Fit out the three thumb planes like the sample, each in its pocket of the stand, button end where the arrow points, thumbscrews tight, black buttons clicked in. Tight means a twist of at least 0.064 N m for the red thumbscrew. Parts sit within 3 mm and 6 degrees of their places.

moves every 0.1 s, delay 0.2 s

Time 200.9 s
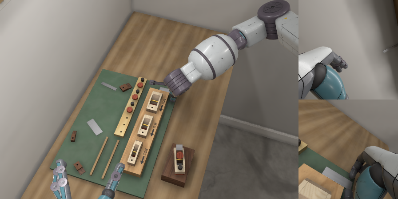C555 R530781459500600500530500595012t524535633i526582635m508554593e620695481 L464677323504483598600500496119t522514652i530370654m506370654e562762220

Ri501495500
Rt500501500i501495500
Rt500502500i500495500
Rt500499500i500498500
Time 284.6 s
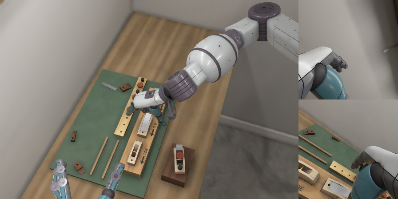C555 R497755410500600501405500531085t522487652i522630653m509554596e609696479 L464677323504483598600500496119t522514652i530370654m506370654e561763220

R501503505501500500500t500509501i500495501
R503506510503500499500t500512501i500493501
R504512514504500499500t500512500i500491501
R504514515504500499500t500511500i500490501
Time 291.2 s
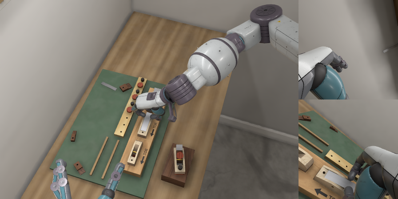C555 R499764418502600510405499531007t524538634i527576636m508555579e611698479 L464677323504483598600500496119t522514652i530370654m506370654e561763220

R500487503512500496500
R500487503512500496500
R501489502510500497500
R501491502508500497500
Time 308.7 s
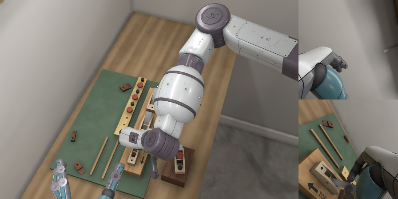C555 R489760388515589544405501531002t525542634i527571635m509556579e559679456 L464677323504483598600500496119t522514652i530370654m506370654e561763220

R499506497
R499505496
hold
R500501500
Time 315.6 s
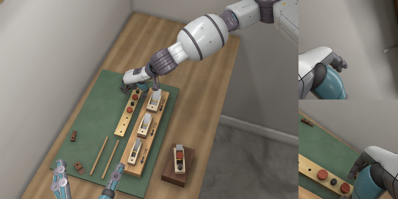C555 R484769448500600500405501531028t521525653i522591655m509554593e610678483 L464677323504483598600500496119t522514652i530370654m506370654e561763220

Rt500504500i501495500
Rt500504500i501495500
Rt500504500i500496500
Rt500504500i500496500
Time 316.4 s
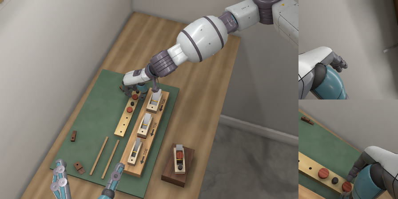C555 R485771448500600500405500531013t522534653i523581655m509554593e610678483 L464677323504483598600500496119t522514652i530370654m506370654e561763220

Rt500502499i500498499
Rt500507498i500493498m500500497
Rt501512496i501488496m500499496
Rt501513496i502487496
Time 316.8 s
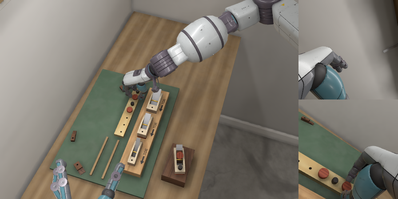C555 R485771448500600500405500531011t522536653i523579655m509555592e610678483 L464677323504483598600500496119t522514652i530370654m506370654e561763220

Rt501513497m500500496
Rm500500496
Rm500500496
Rm500500496
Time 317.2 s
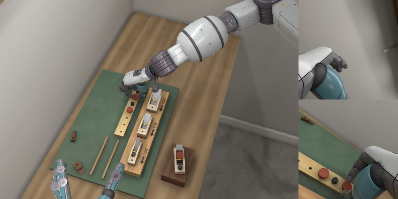C555 R485771448500600500405500531009t521537653i524578654m509554586e610678483 L464677323504483598600500496119t522514652i530370654m506370654e561763220

R500498500
R500496500m500500496
R499492500
R500489500m500500497
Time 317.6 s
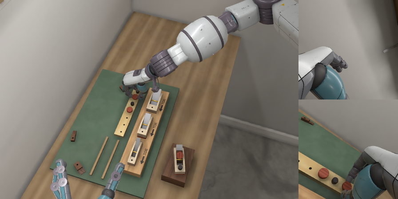C555 R485770448500600500405500531009t521537653i524578654m509554582e610678483 L464677323504483598600500496119t522514652i530370654m506370654e561763220

R500485500
R500482501m500501498e502489502
R498480501500497500500
R498482501500493500500
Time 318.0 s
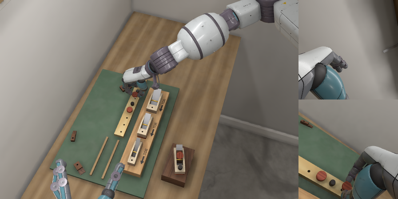C555 R485764448500600500405500531009t521537653i524578654m509554580e611676484 L464677323504483598600500496119t522514652i530370654m506370654e561763220

R498489502500488500500
R497495504500484500500
R496498505499482500500
R496499505499481500500
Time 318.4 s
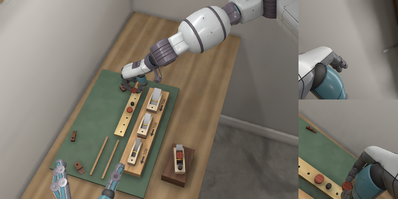C555 R484759449500600501401500516009t521537653i524578654m509555579e613672485 L464677323504483598600500496119t522514652i530370654m506370654e561763220

R496499505499480500500
R496500505499480500500
R496500505499480500500e494494499
R496501505500480500500
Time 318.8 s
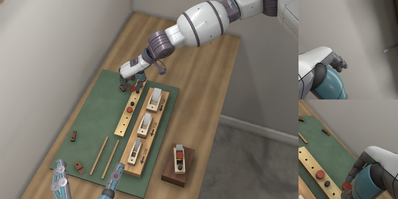C555 R482759451500600500401500488009t521537653i524578654m509555579e613670485 L464677323504483598600500496119t522514652i530370654m506370654e561763220

R496500504500479500500
R497501504499479499500
R496501504499480500500
R496501505500480500500
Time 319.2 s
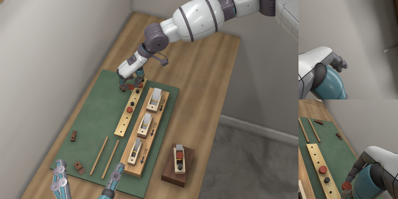C555 R481759453500600500408500460009t521537653i524578654m509555579e610671484 L464677323504483598600500496119t522514652i530370654m506370654e561763220

R496502505500480500500
R496501504500480500500
R496501504500480499500
R496501505500479499500e479507492
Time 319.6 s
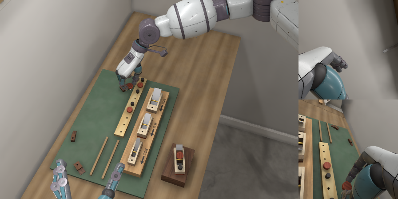C555 R479759455499600500426500433009t521537653i524578654m509555579e605676482 L464677323504483599600500496119t522514652i530370654m506370654e561763220

R495501505499479499500e477506491
R495501505500480500500
R496502504500480499500
R496501504500480499500
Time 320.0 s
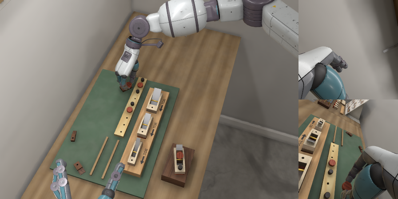C555 R477760456499600500445499416009t521537653i524578654m509555579e597679479 L464677323504483599600500496119t522514652i530370654m506370654e561763220

R496501505500480499500t502513497m500501500
R496502505501480500500
R495501504501480500500e472500485
R495502504501480499500e470499484
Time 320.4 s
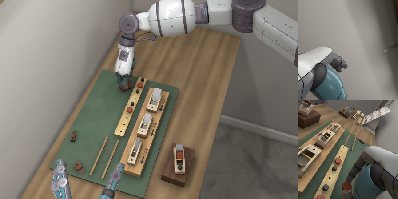C555 R475760458499600499475499403010t522537653i524578654m509556579e587682474 L464677323504483599600500496119t522514652i530370654m506370654e561763220

R495501505501480499500e469500482
R496504505501480499500e470502481
R495501505501480499500e470500480
R496502505501480499500e469500479
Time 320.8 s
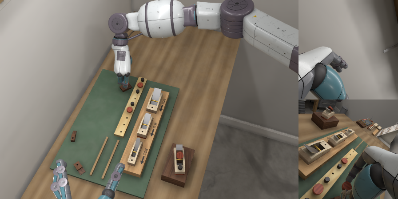C555 R474761460499600499500499400010t522537653i524578654m509556579e575683467 L464677323504483598600500496119t522514652i530370654m506370654e561763220

R496504505501480499500e469501477
R496502506501480499500e469499476
R496502505502480499500
R496503504502480499500
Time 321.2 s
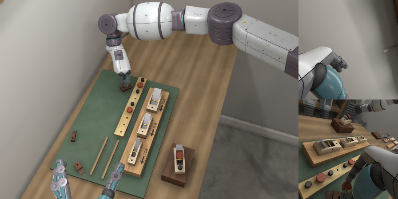C555 R472762462499600498528499404010t522537653i524578654m509556579e563683458 L464677323504483598600500496119t522514652i530370654m506370654e561763220

R496504504502483499500
R497508503502486499500
R498510503502492499500
R499509502501496499500
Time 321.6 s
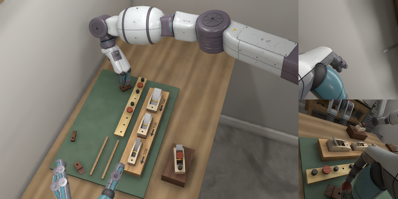C555 R471765463499600499552500415010t522537653i524578654m509556579e554684449 L464677323504483598600500496119t522514652i530370654m506370654e561763220

R500506502
R500503500
hold
R500500500501500500500
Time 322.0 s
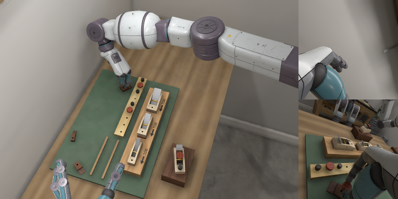C555 R471767464500600499554499416010t522537653i524578654m509556579e551686445 L464677323504483598600500496119t522514652i530370654m506370654e561763220

hold
hold
hold
R500502501500500501500
R499504500
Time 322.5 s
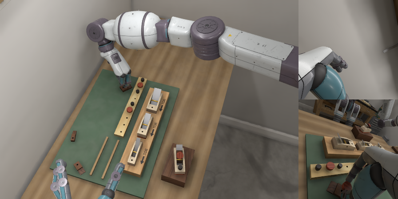C555 R471767464500600500554500416010t522537653i524578654m509556579e551686445 L464677323504483598600500496119t522514652i530370654m506370654e561763220

R500506500500500501500
R500506500
R500505501
R499504500
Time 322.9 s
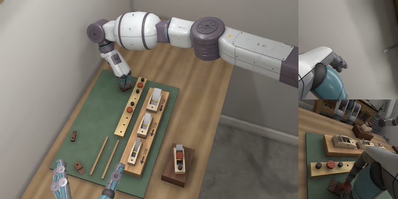C555 R471769464499600500554501416010t522537653i524578654m509556579e551687445 L464677323504483598600500496119t522514652i530370654m506370654e561763220

R500500500
hold
R500500500
hold
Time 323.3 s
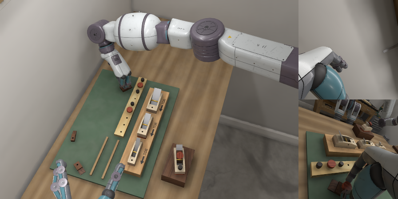C555 R471769464499600500554501416010t522537653i524578654m509556579e551687445 L464677323504483598600500496119t522514652i530370654m506370654e561763220

hold
hold
hold
R500499500
R500497500
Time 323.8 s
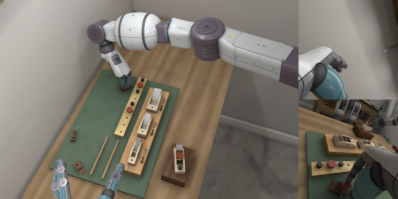C555 R471769464499600500554501416010t522537653i524578654m509556579e551687445 L464677323504483598600500496119t522514652i530370654m506370654e561763220

R500498499
R500500498
R500504498
R500505499
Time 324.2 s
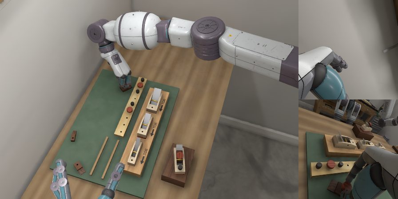C555 R470768463498600500554501416010t522537653i524578654m509556579e551687446 L464677323504483598600500496119t522514652i530370654m506370654e561763220

R500506500
R500506500
R499506500
R500505500
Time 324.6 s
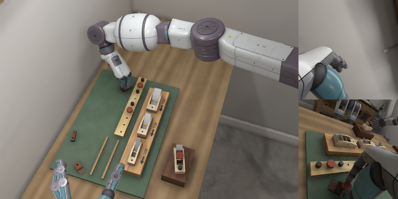C555 R471771463499600500554501416010t522537653i524578654m509556579e551688445 L464677323504483598600500496119t522514652i530370654m506370654e561763220

R500500500
hold
hold
hold
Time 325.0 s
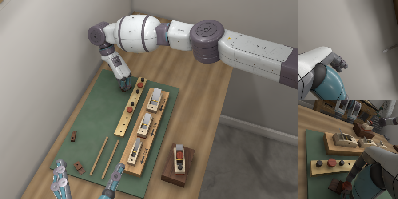C555 R471771463499600500554501416010t522538653i524578654m509556579e551688444 L464677323504483598600500496119t522514652i530370654m506370654e561763220

hold
hold
hold
Lt518489503i501493497m500497500
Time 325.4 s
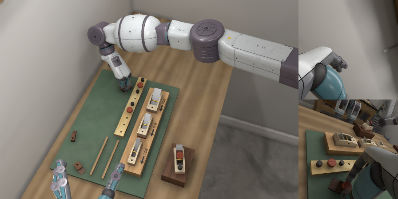C555 R471771463499600500554501416010t522538653i524578654m509556579e551688444 L464677323504483598600500496119t522514652i530370654m506370654e561763220

Lt556457498i503479490m500483497
Lt574420477i506462476m500467491
Lt553395452i506461473m500455481
Lt505399442m501459476
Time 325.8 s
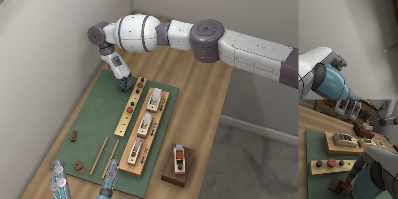C555 R471771463499600500554501416010t522538653i524578654m509556579e551688444 L464677323504483598600500496104t575477650i533352645m506353652e561763220

Lt478433460i502488488m501479485
Lt479469481m500492492
Lt489494499i497509508m500507505
Lt494513511i490540525m499550524
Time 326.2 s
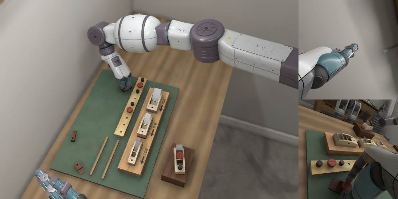C555 R471771463499600500554501416010t522538653i524578654m509556579e551688444 L464677323504483598600500496034t581377594i536329627m506315631e561763220

Lt486531516i490580529m500608507
Lt473547511i494590516m502617463
Lt459555495i499567500m503577439
Lt470539491i500532495
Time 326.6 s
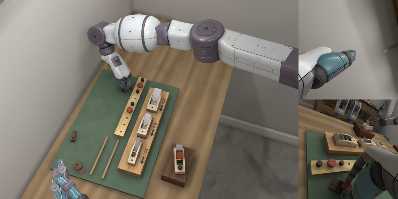C555 R471771463499600500554501416010t522538653i524578654m509556579e551688444 L464677323504483598600500496000t557412610i526420658m507435624e561763220

Lt482523493m501504483
Lt487508495i499498501m500501496
R500500500 Lt488508496i499494501
R500497500 Lt489509498i499494500
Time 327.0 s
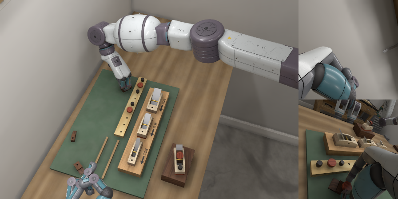C555 R470771463499600500554501416010t522538653i524578654m509556579e551688444 L464677323504483598600500496000t544436605i527450650m508446593e561763220

R500493500 Lt489510498i498492500
R500487500499502500500 Lt489510498i497486504
R501484499498504500500 Lt490512499i496482506
R502483497496507501500 Lt490512498i495479508
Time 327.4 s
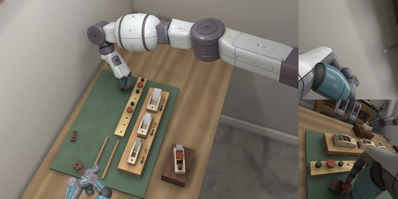C555 R470768463499600500552500415010t522538653i524578654m509556579e552687446 L464677323504483598600500496000t544433606i530461641m508446593e561763220

R503485494494511501500 Li494479509
R504486493493515501500 Lt496506497i496490504
R504488492492517502500 Lt497503497i498497503
R504488492491518501500e529501525 Lt497501497
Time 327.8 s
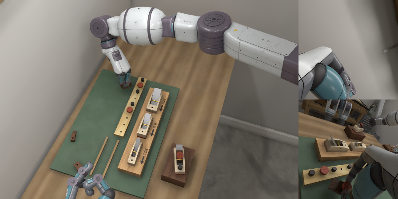C555 R471762461497600494540495409010t522538653i524578654m509556579e559686454 L464677323504483598600500496000t534446604i526439651m508446593e561763220

R504488491490518501500e528502522 Lt497500498i499502500
R503488490490518500500 Lt498499499i499499501
R504487491490518500500 Lt499499499i499495502
R504489491489517499500 Li500502501
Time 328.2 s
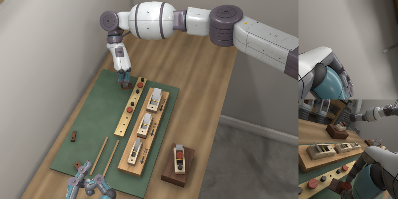C555 R472756456494598483517484403010t522538653i524578654m509556579e571686463 L464677323504483598600500496000t531447601i526438652m508446593e561763220

R504489492489517499500
R503489491489518499500 Lt499499499
R504489491490518498500e531504516
R504489491489517497500e529503514 Li500501500
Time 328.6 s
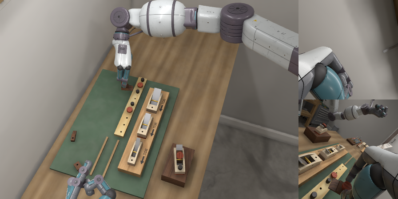C555 R474751452490595472492471405010t522538653i524578654m509556579e582689470 L464677323504483598600500496000t530446600i526439654m508446593e561763220

R504489491489517497500
R504491491489517497500
R503491491489516497500
R503491491489516496500
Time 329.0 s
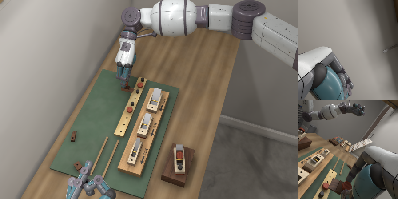C555 R475747448487591461469459414010t522538653i524578654m509556579e594690475 L464677323504483598600500496000t529445600i526439654m508446593e561763220

R504491490489516495500e528512506
R504491490488516495500e528514505
R504492491488516494500e527517503 L500500501
R503492491489515494500e526513503 L500504506499501500500
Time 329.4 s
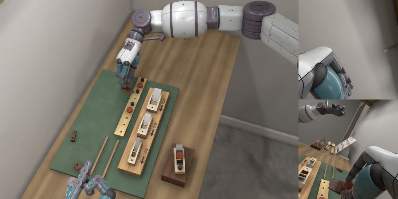C555 R476742444484586451448451430010t522538653i524578654m509556579e605694478 L464677323504483598600500496000t529445600i526439654m508446593e561763220

R503491491489515494500e525511503 L500508514498501500500
R503491491488515493500e524510502 L499515526497502501500
R504492491488514492500e523507503 L499521537495503501500
R504491491488514492500e522504503 L499526544494505501500
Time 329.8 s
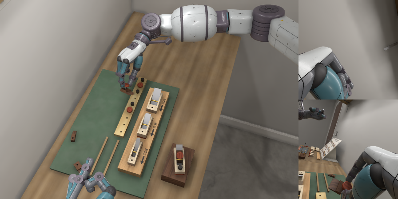C555 R478738440481579442430448452010t522538653i524578654m509556579e614699479 L464680329506486599600501494000t529445600i526439654m508446593e560763222

R503491491488514492500e521506502 L499529546494505501500
R503491490488513492500e520504502 L499530545495505501500
R504492490488512491500 L500533544495504501500
R504492490488512491500 L499533543495504501500
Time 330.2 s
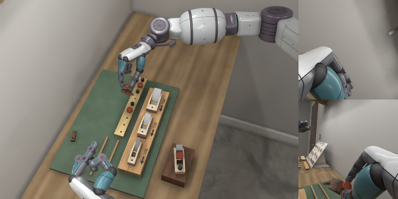C555 R479734436478571433417451475010t522538653i524578654m509556579e623700480 L464692347513494599599501487000t529445600i526439654m508446593e555765230

R503492491488512491500 L499533543494505501500
R503493490488512490500 L499535543494505500500
R503493490488511489500 L499536542495505500500
R504493490488511489500 L499537541496505501500
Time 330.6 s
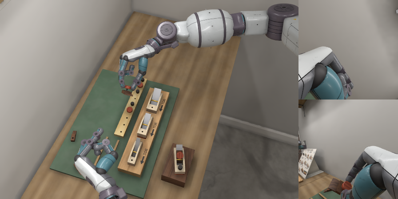C555 R480731431476562425408461498010t522538653i524578654m509556579e628697482 L464706365520501598598501480000t529445600i526439654m508446593e551766238

R504493491488510489500 L499538540496504501500
R504493491488510489500t501513496i502488497 L500537539496504500500
R503493491488509489500e504478505 L501535539496504500500
R503493491488509488500e502476505 L503525538497503501500
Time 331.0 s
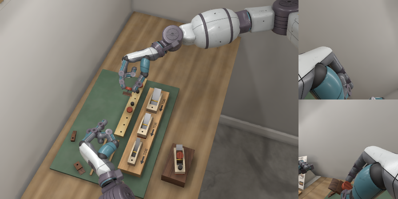C555 R482727427474552419404478517010t522538653i524578654m509556579e632691484 L464722382527506596596501473000t529445600i526439654m508446593e547766246

R503493491489508489500e501477505 L507517539498502500500
R503497493492506491500e500483504 L509510537
R502496496494504494500 L510503535499500500500
L509499528
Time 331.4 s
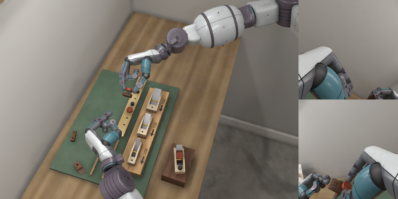C555 R483725423472543415405496530009t522538653i524579655m509556579e632683486 L466730398531509595595500469000t529445600i526439654m508446593e546767257

L507500519
L503500508
R500500499500500499500 L501499502
hold
